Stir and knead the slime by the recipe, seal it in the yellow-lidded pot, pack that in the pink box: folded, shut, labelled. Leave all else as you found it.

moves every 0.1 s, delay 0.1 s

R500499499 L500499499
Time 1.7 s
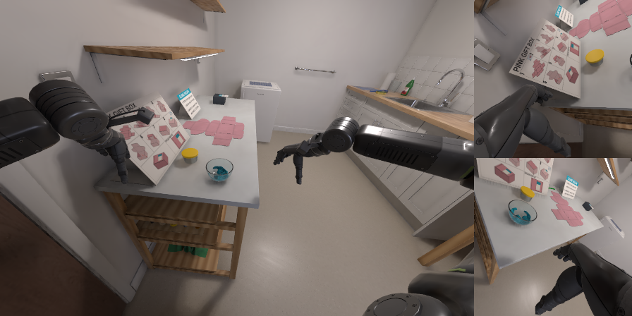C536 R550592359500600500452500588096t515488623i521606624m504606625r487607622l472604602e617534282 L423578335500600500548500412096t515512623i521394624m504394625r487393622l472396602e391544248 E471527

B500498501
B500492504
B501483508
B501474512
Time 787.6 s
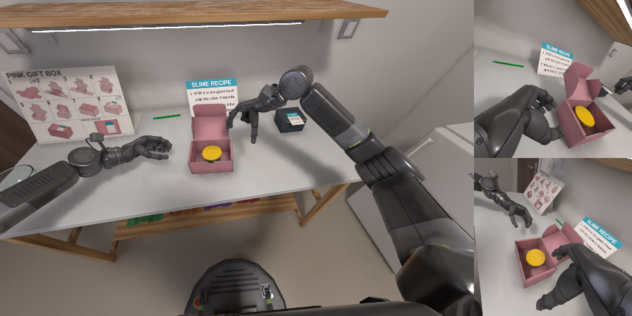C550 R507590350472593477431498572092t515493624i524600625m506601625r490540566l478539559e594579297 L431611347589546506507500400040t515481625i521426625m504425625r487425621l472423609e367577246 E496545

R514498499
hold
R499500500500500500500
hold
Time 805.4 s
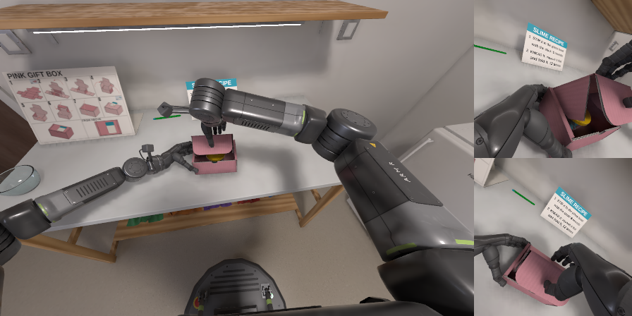C550 R476597347500600499492501600050t515526624i521588626m504595625r487592622l472591608e557561312 L458625351589545508508501400096t516518620i521388619m504392625r488392621l472395602e375584260 E496545

R501504499514500501500
R501504499514500501500t500502500m500498500r500499500l500499500e504502500
R501504498514500501500i500499500r500499500l500499500e503501500
R501503498514500501500
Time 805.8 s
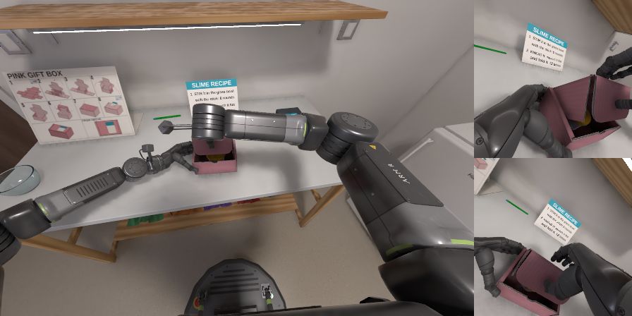C550 R476599347498598520492480598047t515528624i521586626m504594625r487591622l473589609e558562312 L458624351589545508508500400096t516518620i521388619m504392625r488392621l472395602e375584260 E496545

R501503498512500501500t500502500i500498500m500499500r500499500l500499500 Lm500508501
R501502498507500501500m500499500r500499500
Rt501502500m500498500l500499500
Ri500499500r500499500l500499500
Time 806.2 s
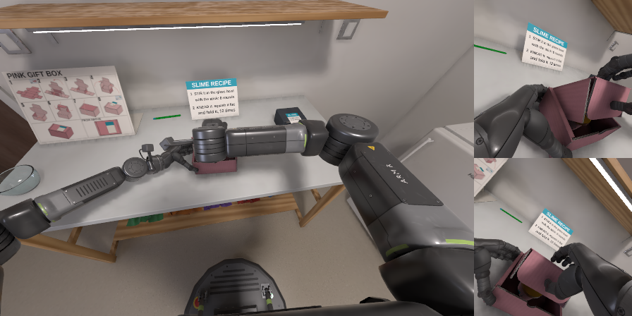C550 R476600347497594533492467594044t515529624i521585626m504593625r488590622l473588609e559564312 L458624351589545508509500400096t516518620i521388619m504391625r488392621l472395602e375584260 E496545

Rt501502500i500499500r500499500
Ri500498500m500499500l500499500
Rt501502500m500499500r500499500l500499500
Rm500498500r500499500l500499500
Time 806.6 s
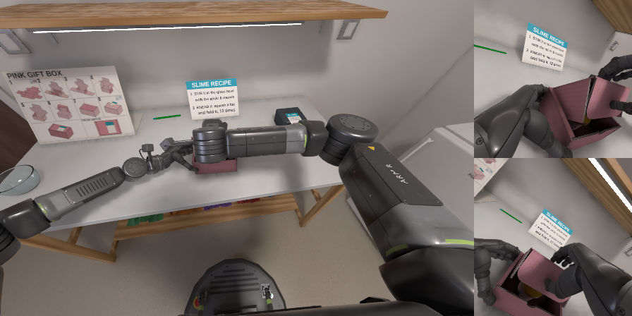C550 R476600347497594533492467594041t515531624i521583626m504591625r488589622l473587609e559564312 L458624351589545508509500400096t516518620i521388619m504391625r488392621l472395602e375583260 E496545

Rt501502500i500499500l500499500
Rt500502499i500498499m500498500r500499500l500499500
Rt500503499r500499500l500499500
Rm500498500l500498500
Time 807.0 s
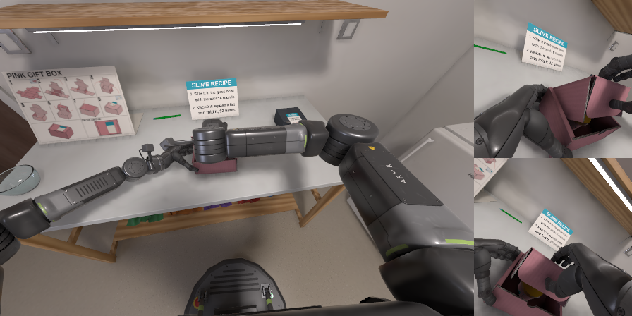C550 R476600347497594533492467594038t515533623i521581625m504589625r488588621l473585609e559564312 L458624351589545508509500400096t516518620i521388619m505391625r488392621l472395602e375583260 E496545

Rr500499500
Ri500499500
Rr500499500 Lt497492502
hold
Rr500499500
hold
Rt501502500r500499500
R501501498502500500500
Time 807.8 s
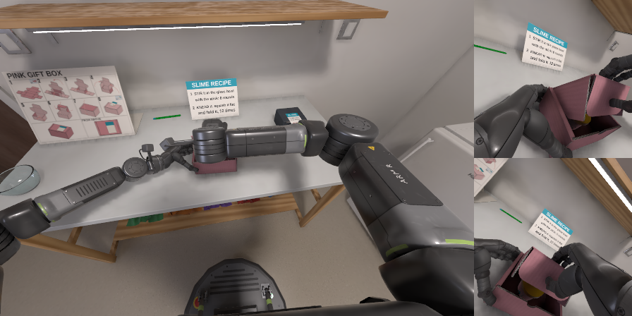C550 R476600347497594533492467594035t515534623i521581625m504587625r488587621l473583609e559564312 L458624351589545508509500400096t516518620i521388619m505391625r488392621l472395602e375583260 E496545

R502504495507500501500r500499500
R502507493510500501500i500498500m500499500l500499500
R502509492512500501500r500499500
R501509492512500502500
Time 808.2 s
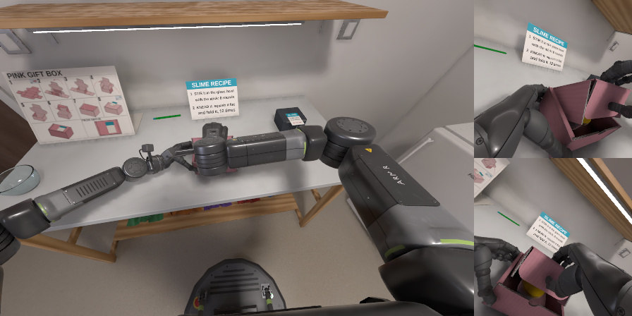C550 R476602346496590544492456589034t515535623i521580625m504587625r488586622l473582609e559566312 L458624351589545508509500400096t516518620i521388619m505391625r488392621l472395602e375583260 E496545

R501509492512500502500t500501500r500499500e496508499
R501510493512500501500e495507499
R501510494512500501500e494508499
R502510494512500501500m500499500r500499500
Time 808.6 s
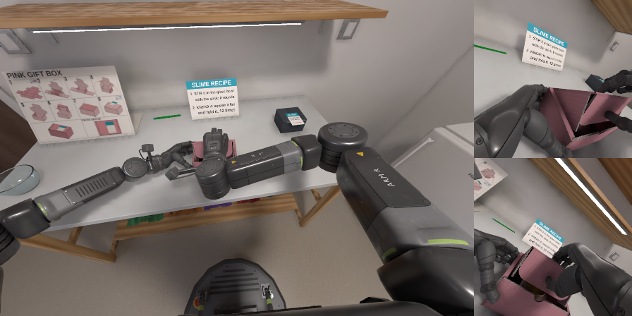C550 R476605344495582557493443582034t515535623i521580625m504586625r488585622l473582609e558569311 L458624351589545508509501400096t516518620i521388619m505391625r488391621l472395602e375583260 E496545

R502511494512500501500
R501509496510500501500
R501505498t500501500r500499500l500499500
hold
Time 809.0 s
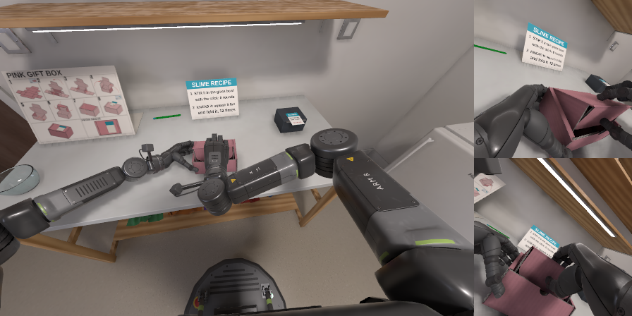C550 R476609342493572569494431572033t515535623i521580625m504586625r488584622l473582609e556573310 L458624351589545508509501400096t516518620i521388619m505391625r488391621l472395602e375583260 E496545

hold
R502500498497500500500
R502501495493500499500t500500499i500499500
R502501494490499498500t500499500i500501500m500501500r500501500l500501500
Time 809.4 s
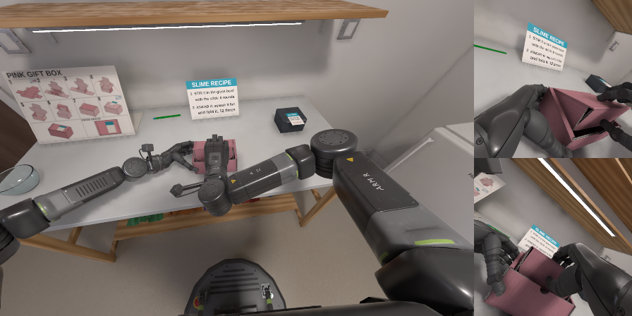C550 R476609341494575566494434575034t515535623i521582625m504586625r488584622l473581609e556573310 L458624351589545508509500400096t516518620i521388619m505391625r488391621l472395602e375583260 E496545

R502500494488499499500t500498500i500501500m500502500r500502500l500503500e504495501
R502499495488500499500t500498500i500501500m500503500r500503500l500504500
R501498495488500499500t500497500i500501500m500504500r500504500
R501499496489500499500t500487501i500505500m500507500r500508500l501504500
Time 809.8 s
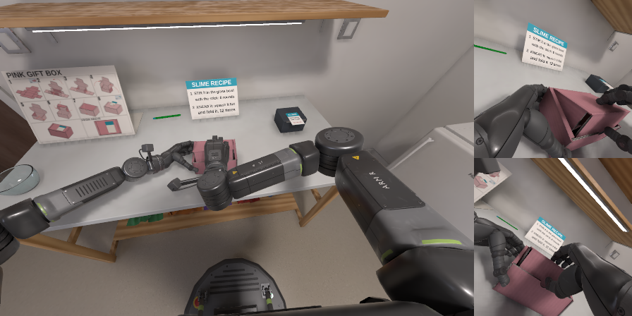C550 R477610339495585552492448585040t515532623i521586625m504588625r488586622l472585609e558572311 L458624351589545508509501400096t515518620i521388619m505391625r488391621l472395602e375583260 E496545

R501499497490500499500t500480501i500505500r500506500
R501499498490500499500t500481501i500504500m500502500r500502500l500501500
R501498498491500499500m500498500r500498500
R501499498492500499500t500494501r500496500
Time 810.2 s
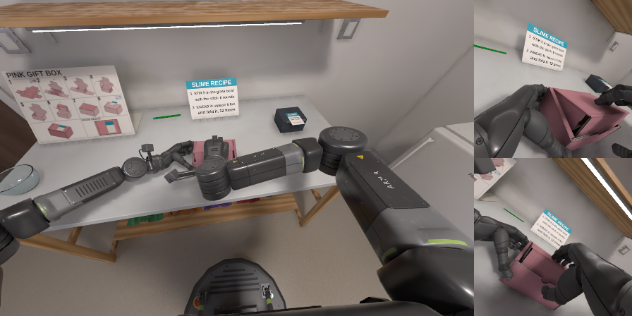C550 R477610337496592539491460591066t515512624i521592625m504593625r488591622l473587609e559571311 L458624351589545508509501400096t515518620i521388619m505391625r488391621l472395602e375583260 E496545

R502500497492500499500t500497500m500497500r500496500e501496500
R502502496493500500500i499498501m499496500r500496500
R501503495495500500500
R501505495495500500500i499497501
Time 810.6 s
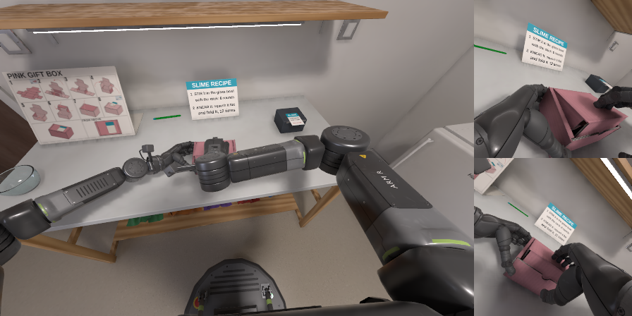C550 R477611336497595530491470595067t515509624i521592626m504592625r488587622l473587609e559571311 L458625351589545508509501400096t515518620i521388619m505391625r488391621l472395602e375584260 E496545

R501504496495500500500m500496499r500498500
R502505497496500500500i500498500m500496500
R502506496497500500500i501498500
R501506497497500499500
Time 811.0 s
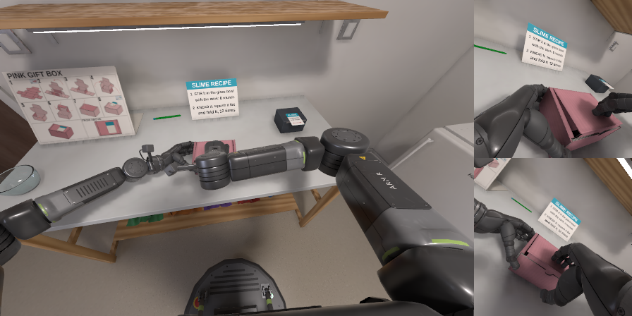C550 R477614335497597525491475596066t515509624i520590626m504591625r488585622l473587609e560572310 L458625351589545508509501400096t515518620i521388619m505391625r488391621l472395602e375584260 E496545

R501507497496500499500i501500499m500497500
R501507498m501497500 Lt500493502m499509501
R501507499i500501500
R501504499i500499500
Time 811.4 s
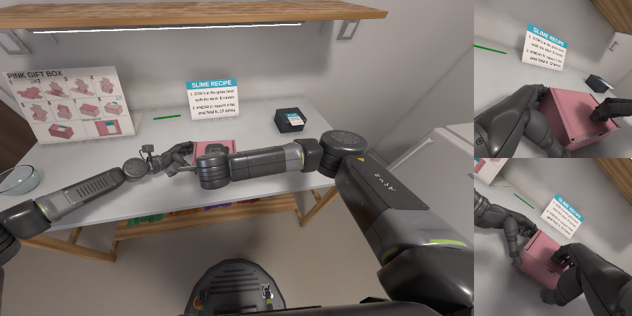C550 R477616334498598522491478597065t515509624i521590625m504590625r488585622l473587609e559574310 L458625351589545508509501400096t514518620i521388619m504391625r488391621l472395602e375584260 E496545

R501502499499500500500i500498500
Ri500496500m500499501
R501502499i500496500
hold
Ri500496500
hold
Ri500496500m500500501
hold
Ri500496500
R501500499 Lt499494502i500505502m499506501r499505502
R501488499i500496500 Lt500498501i500502501m500502501r500502501
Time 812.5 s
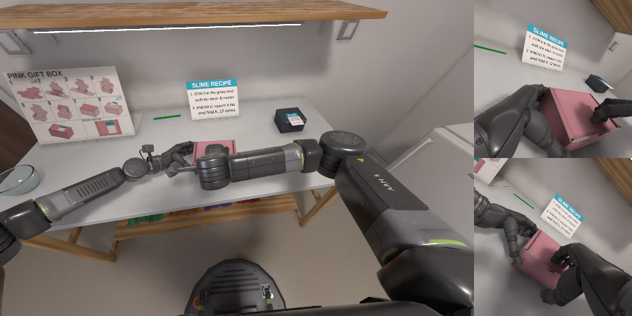C550 R477616334498597522491478597063t515509624i521585625m504590625r488585622l473587609e559574310 L458625351589545508508501400096t514518620i521388619m504391625r488391621l472395602e375584260 E496545

R502474499e500484504 Lt500500499i500499500m500499500r500499500
R504465501i500500501e501480504 Lt500501499i500499499m500499499r500499499l500498499
R510465502i500502500m500499499e508481503 Lt499502498i500499498m500498498r500498498l500497498
R524466505503500501500m500497499e523483500 Lt500502499i500498498m500498498r500498498l500496497
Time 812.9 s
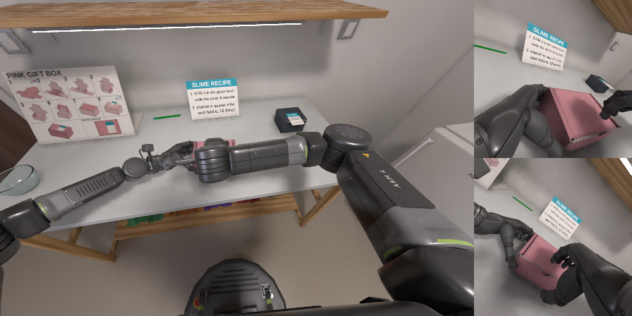C550 R478608334498598521491479597061t515509624i521582625m504590626r488585622l473587609e560569311 L458624351589545508509500400096t514520619i521385618m504389624r488389620l472395602e375583260 E496545

R539467510507500501500m500496499e539483496 Lt500504497i500493495m500493495r500493495l501495497
R550470513509500501500i500501500m500496500e550484491 Lt502510494i500487491m500488491r500489492l499487488
R555471514509500501500e556486486 L500497499t500510493i500488492m500490492r500486489
R555473514509500501500e556488480 L489491497500499500500t500508494i500492494m500490492
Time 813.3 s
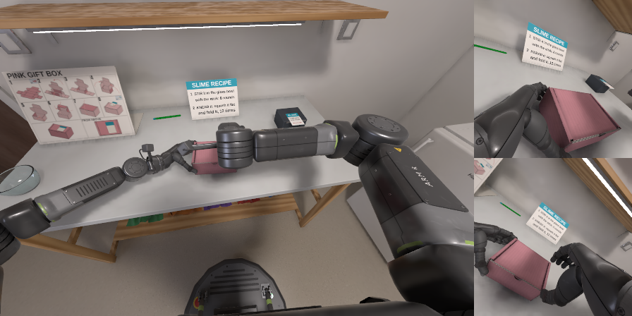C550 R495593339497595531491469595060t515509624i521584625m504585625r488585622l473587609e580560308 L458624351589545508509500400096t515528615i521376611m504380617r488381614l472385594e375583260 E496545

R554474514509500501500e555489475 L478483496500499501500i500498499l499495495
R555477515509500501500e555492469 L474479495502503504500t500501498i500501501r500498499l499497497
R557484516509500501500e557497462 L476479495504508508500i500502502
R558490519509499501500 L479480497507514513500i500502502
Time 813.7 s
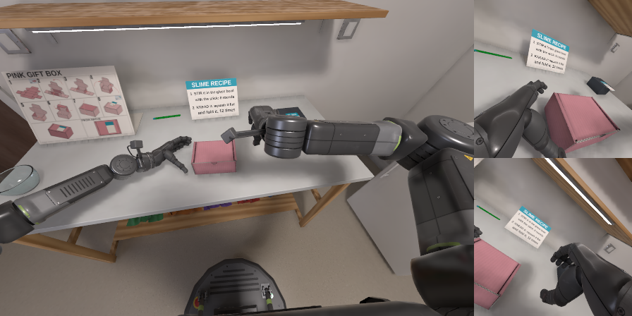C550 R517583346496590543491457590060t515509624i521584625m504585625r488585622l473587609e604557295 L449618349587549506506502400096t514533610i521372609m504373611r488373607l470378587e371579255 E496545

R559496520508498501500 L482479498511520517500
R560500521508498501500 L483480497512523519500l500500501
R560499520509498501500 L483480497512523520500
R559499520509498501500 L483480496512523520500
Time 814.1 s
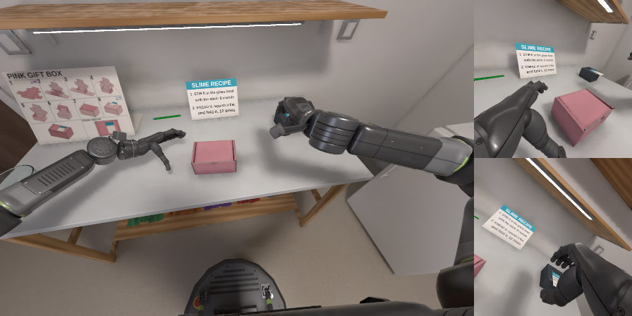C550 R541582355493585553490447584060t515509624i521584625m504585625r488585622l473587609e622559275 L440611348572569493477514404096t514533609i521374610m504373611r488373608l470378586e370577257 E496545

R559499520509498502500e524497455 L484480496512523520500
R559499520509498502500e518495461 L484481495512523520500
R558498520509498501500 L484481495512523520500l500500499
R559499520509498501500 L483481495512523520500e502483511
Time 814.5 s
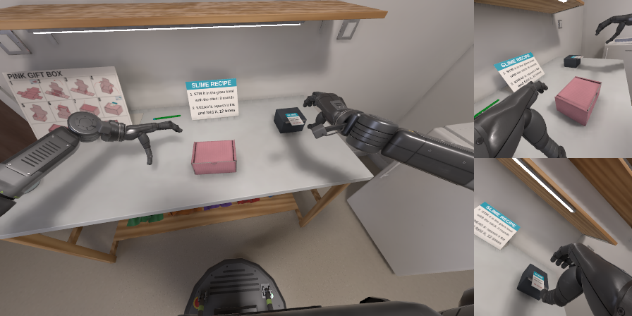C550 R565581365490577563488436576060t515509624i521584625m504585625r488585622l473587609e630557258 L432604346546588487442518421096t514533609i521374610m504373611r488373608l470378587e371572262 E496545

R555499519509499502500 L484482495512521519500l500499499
R535499511506499501500 L490488496507513512500
hold
R499498500 L499499499500501500500
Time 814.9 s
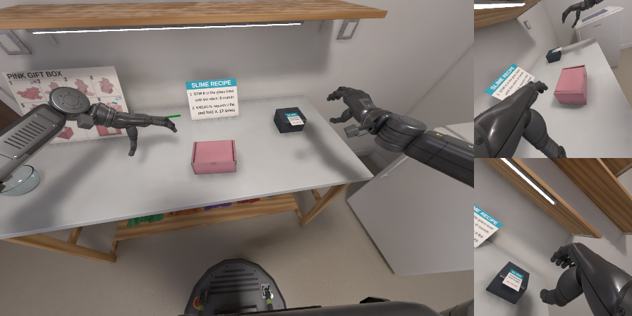C550 R583581371488571570488429569060t515509624i521584625m504585625r488585622l473587609e631557253 L426599345523597491422513439096t514533609i521374610m504373611r488373608l470377586e371567264 E496545

hold
hold
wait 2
R499498499
R499497499 L501499499
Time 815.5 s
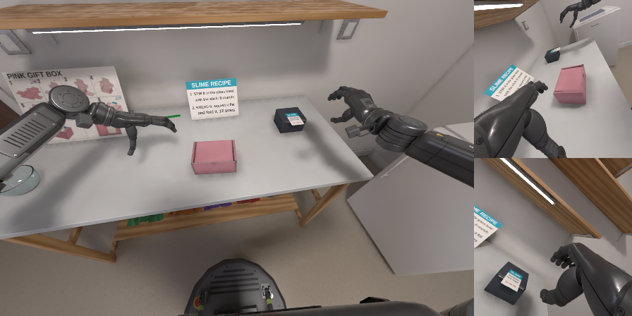C550 R583581371488570570488429569060t515509624i521584625m504585625r488585622l473587609e631558253 L426599345523597491421513439096t514533609i521374610m504373611r488373608l470377586e372567264 E496545

hold
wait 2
Rt500499500i500501500
Rt500495501i500506501m500503501r500494499l500498500
Rt500487501i501513501m501511501r500473489l502481500
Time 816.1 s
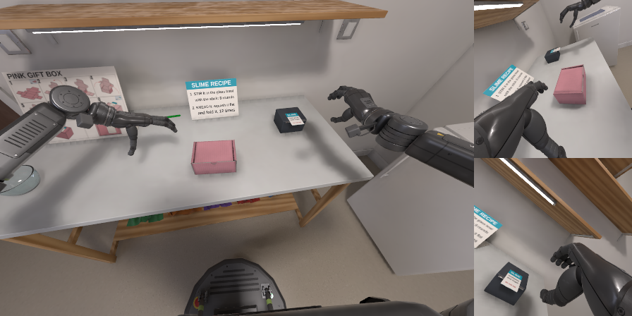C550 R583581371488570570488429569063t515508624i521586626m504585625r488584621l473587609e631557253 L426599345523597491421513439096t514533609i521374610m504373611r488373608l470377586e372567264 E496545

Rt500482499i502518499m502517500r502457465l505460487
Rt500484498i502512499m502518499r502464450l507454462
Ri502509498r502483457l504472452
Rl501491466
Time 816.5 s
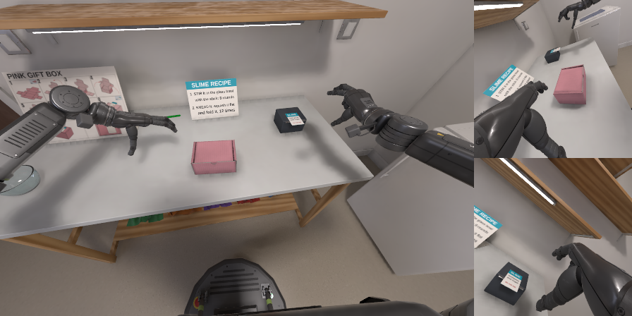C550 R583581371488570570488429569096t515489623i523604625m506604625r490540573l479537575e631557253 L426599345523597491422513439096t514533609i521374610m504373611r488373608l470377586e372567264 E496545

Rl500501487
Rl501500498
R499500499504499498500t500505501i500494501m500494500l501501497
R497503500510497493500t500511501i500489501m500488500l500501497
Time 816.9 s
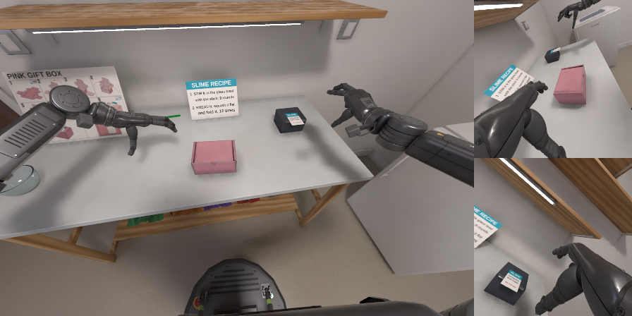C550 R583581372488569571487428568096t515489623i524605625m506605625r490540566l479538562e631558253 L426599345523597491422513439096t514533609i521374610m504373611r488373608l470377586e372567264 E496545

R496506500514495490500t500512501i500488501m500487500l500501498
R495507500516494489500t500513500i500488500m500488500
R495507500517494488500t500512500i500488500m500488500
R494507501517494488500t500513500i500489500m500488500
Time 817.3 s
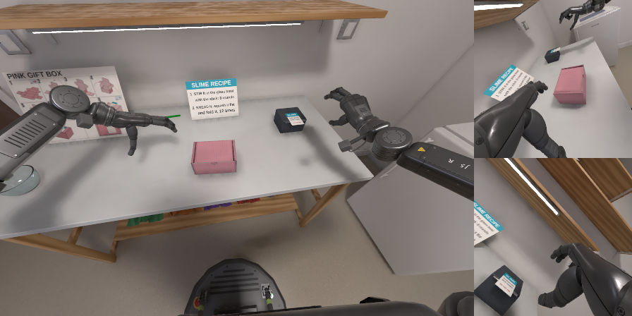C550 R582583372492554584470418550069t515505624i524588626m506589625r490540566l479539560e631563253 L426599345523597491422513439096t514533609i521374610m504373611r488373608l470377586e372567264 E496545

R495507501518494487500t500514500i500489500m500488500
R494508501520493486500t500512500i500488500m500488500
R494509501522493485500t500510500i500488500m500488500
R494510502523492483500t501499500i500499500m500499500
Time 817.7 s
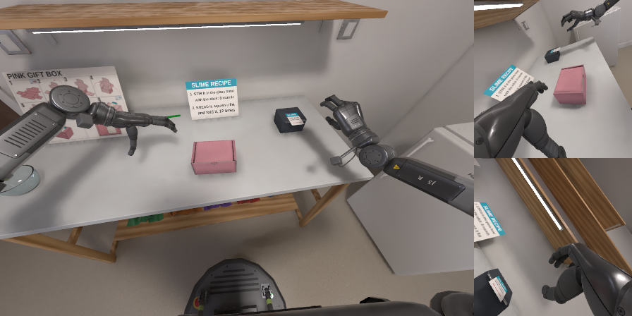C550 R580586374492530595451416523039t515519624i524574626m506574625r490540566l479539560e629570256 L426599345523597491422513439096t514533609i521374610m504373611r488373608l470377586e372567264 E496545

R493511502524491482500t501509499i499495499m500496499r500500498l500500499
R493511502523491480500t500501500i500497500m500498500r500500499l501500500
R493511501519492478500t500504500l501500500
R494509501513496474500t500505499i500497500m500497500
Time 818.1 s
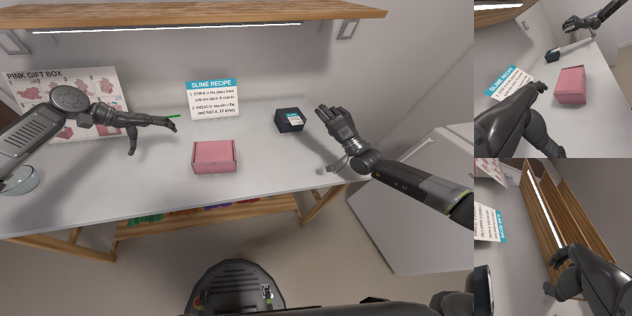C550 R577590375485503599428431491032t515523624i524570625m506570625r490540565l479539559e625575262 L426599345523597491422513439096t514533609i521374610m504373611r488373608l470377586e372567264 E496545

R495506501508499471500t501519495i499491497m500492497r500501498l500500498
R495506501505500469500t500503500i500498500m500498500r500500501l499500500
R495506501505500469500t500495501i500502500m500502501r500500501l500500501
R495507501505500469500l500500501
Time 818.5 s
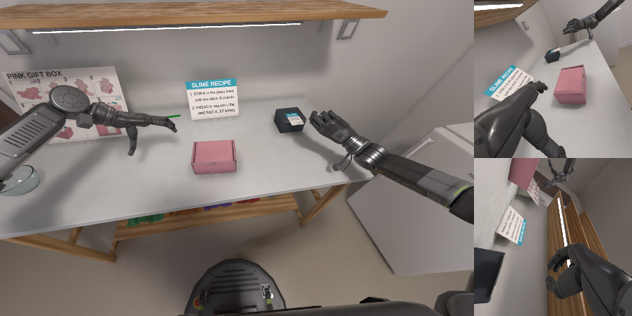C550 R575594376484499599406469485021t515530623i523566625m506567625r490540566l478539559e626572263 L426599345523597491422513439096t514533609i521374610m504373611r488373608l470377586e372567264 E496545

R495508501505500468500e503481503
R495507501505500468500e502477506
R496506500505500469500e502476504
R496507500504500469500e500476507
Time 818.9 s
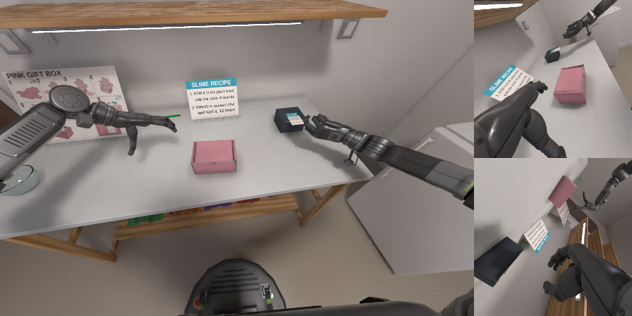C550 R573597377484499599402515484030t515524624i523569625m506569625r490540566l478539560e627563264 L426599345523597491421513439096t514533609i521374610m504373611r488373608l470377586e372567264 E496545

R496509501504500469500e499476507
R496510501504500469500e496476510
R497512501505500469500e494473513
R499512501505501468500e492474514
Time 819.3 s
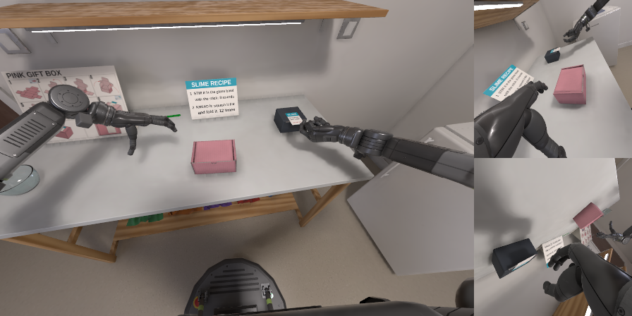C550 R571602377483499599419557487030t515524624i523569625m506569625r490540566l478539560e626553268 L426599345523597491422513439096t514533609i521374610m504373611r488373608l470377586e372567264 E496545

R499512501504501469500
R499513501504500469500
R499512502505500469500e488485517
R500513502505501469500e489495516
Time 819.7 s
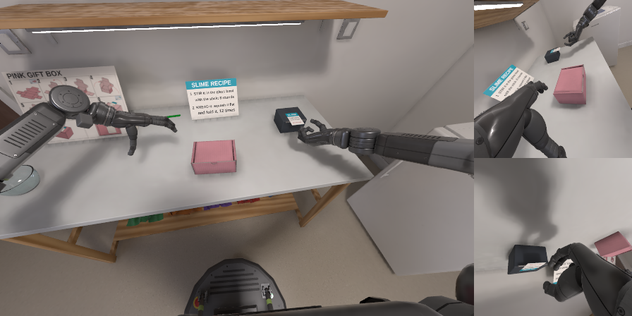C550 R572607378483499599448585492030t515524624i523569625m506569625r490540566l478539560e623546273 L426599345523597491422513439096t514533609i521374610m504373611r488373608l470377586e372567264 E496545

R499513501504501469500e491504514
R499512501505500469500e492511513 L500499499
R499512500504500471500e494514510
R500506500503500482500
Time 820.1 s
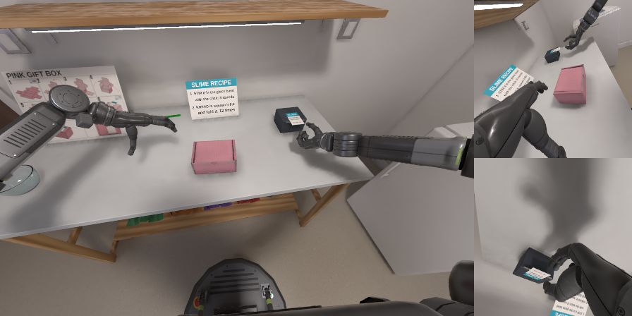C550 R571613379483499599495600500030t515524624i523569625m506569625r490540566l478539560e618549280 L426599345523597491422513439096t514533609i521374610m504373611r488373608l470377586e372567264 E496545

hold
hold
hold
R497504516e491506512
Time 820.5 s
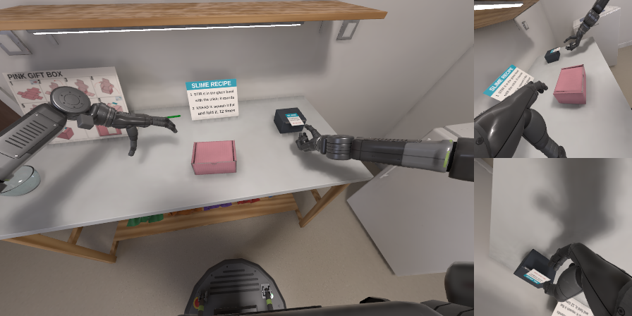C550 R571614380483499599500600501030t515524624i523569625m506569625r490540566l478539560e618550280 L426600345523597491422513439096t514533609i521374610m504373611r488373608l470377586e372567264 E496545

R495508530e483514522
R494508530e484514519
R497502520e489508512
R498498514e492504508
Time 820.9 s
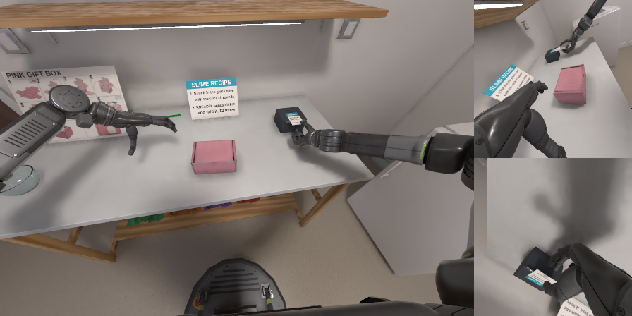C550 R569617389483499599500600501030t515524624i523569625m506569625r490540566l478539559e613553286 L426599345523597490422513439096t514533609i521374610m504373611r488373608l470377586e372567264 E496545

R498498512e492503508
R499498508
hold
hold
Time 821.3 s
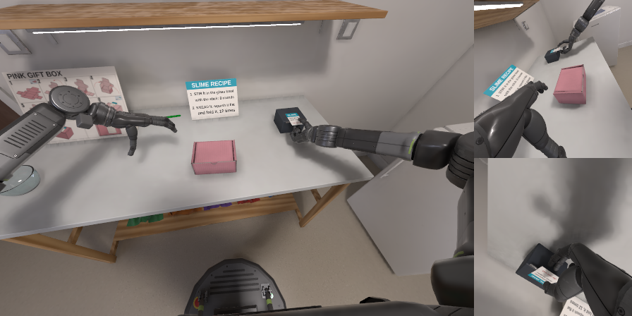C550 R569616394483499599500600501030t515524624i523569625m506569625r490540566l478539559e610555289 L426599345523597491422513439096t514533609i521374610m504373611r488373608l470377586e372567264 E496545

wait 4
R501499499
hold
hold
hold
Rt500504500i500497500m500495500
hold
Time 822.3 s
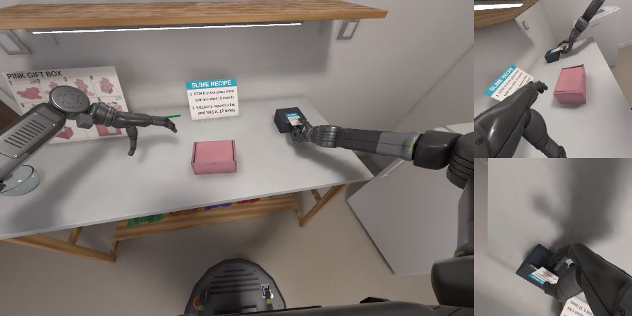C550 R569616394483499599500600501030t515524624i523569625m506569625r490540566l478539559e610555289 L426599345523597491422513439096t514533609i521374610m504373611r488373608l470377586e372567264 E496545

Rt500504500m500495500
Rt500503501i500497501m500495500
Rt500503500m500495500
Rt500504500i500496500m500495500
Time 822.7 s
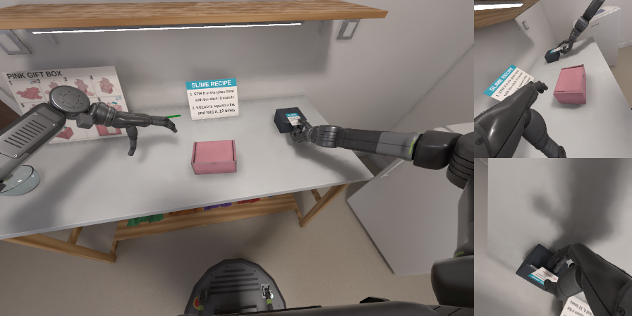C550 R569616394483499599500600501020t515529625i523565625m506563625r490540566l478539559e610555289 L426599345523597491422513439096t514533609i521374610m504373611r488373608l470377586e372567264 E496545

Rt500505500i500494500m500495500
Ri500494500m500495500
Rt499504500i500495500m500495500
Rt499505500i500494500m500495500
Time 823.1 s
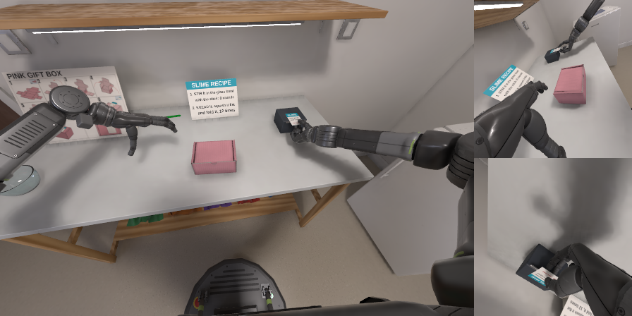C550 R569616394483499599500600501009t516534625i524559626m506556625r490540566l478539559e610555289 L426599345523597491422513439096t514533609i521374610m504373611r488373608l470377586e372567264 E496545

Rt500505500i500494500m500495500
Rt500505500i500494500
Rt500505500
Rt500503499i500498499m500498499
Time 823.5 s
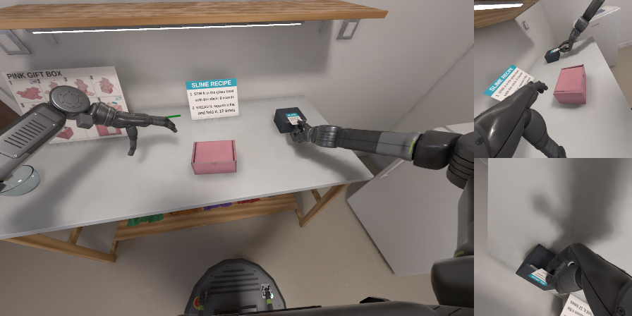C550 R569616394483499599500600501000t515538625i524552626m506552626r490540566l478539559e610555289 L426599345523597491422513439096t514533609i521374610m504373611r488373608l470377586e372567264 E496545

Rt501507497i499497498m500496497r500500498l500500499
Rt501511495i499495497m500494496r500500497l501500497
hold
Rr500500497
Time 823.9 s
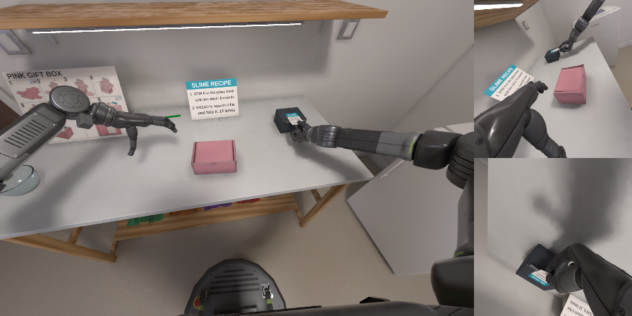C550 R569617394483499599500600501000t515540624i524551625m506551625r490540564l479539558e610555289 L426599345523597491422513439096t514533609i521374610m504373611r488373608l470377586e372567264 E496545

Rr500500497l501501498
Rt501510497l501501498
Rr500500497l500500498
Rl500500498
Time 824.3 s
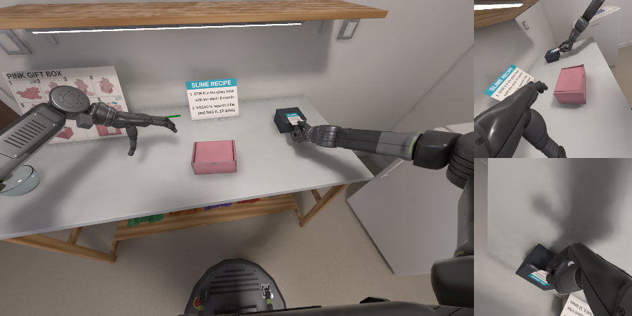C550 R569616394483499599500600501000t515540624i524551625m507551625r490540560l479540555e610555289 L426599345523597491422513439096t514533609i521374610m504373611r488373608l470377586e372567264 E496545

Rr500501497l500500498
hold
Rr500501498l500501498
hold
hold
Rr499501499l500501499
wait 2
R500495498r500501499
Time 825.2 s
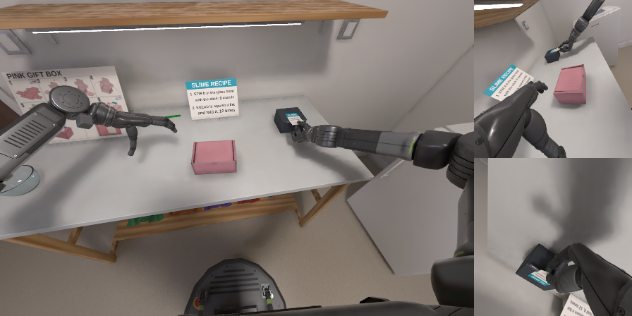C550 R569616394483499599500600501000t515540624i524551625m507551625r490542556l478542551e610555289 L426599345523597491422513439096t514533609i521374610m504373611r488373608l470377586e372567264 E496545

R500492498e502499498
R500490498e503500497
R501490495e505499495
R502484488e509496491
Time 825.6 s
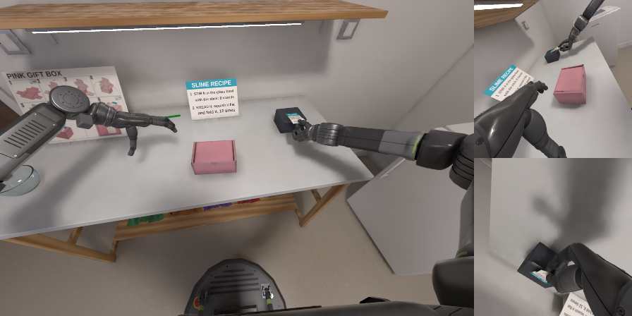C550 R569613393483499599500600501000t515540624i524551625m507551625r490543556l478542551e612554288 L426599345523597491422513439096t514533609i521374610m504373611r488373608l470377586e372567264 E496545

R504479480 L500499499
R503476474
R501476469499500500500
R496475463495501499500
